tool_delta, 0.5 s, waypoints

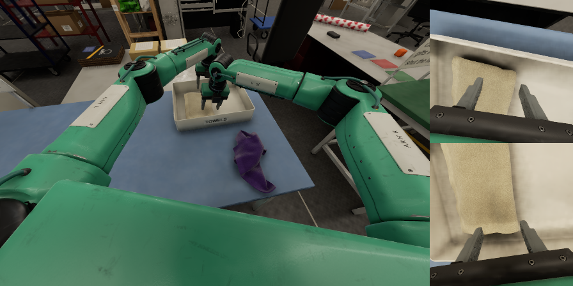R -21 458 528, -22 96 16, 96 18 22, 63. L -57 469 707, -18 98 2, 96 18 20, 63. Base. Head 10 55. Camera 543, 0 82 57, 100 0 0

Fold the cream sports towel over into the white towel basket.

R492509551502497499500 L498505544501497499500 B500500500
